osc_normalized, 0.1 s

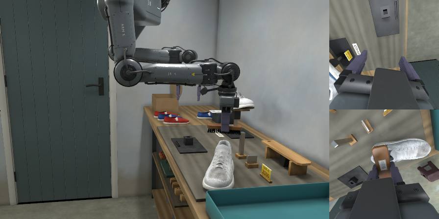R 402 -104 184, 0 0 -100, 5 -100 0, 35. L 205 254 228, 0 0 -100, -100 -5 0, 94. Base. Camera 415 -1153 463, -23 95 -21, 97 23 2

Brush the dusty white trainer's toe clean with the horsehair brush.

[0.000, 0.000, 0.000, 0.000, 0.000, 0.000, 0.46, 0.000, 0.000, 0.000, 0.000, 0.000, 0.000, -1.00, 0.010, -0.082, -0.053]
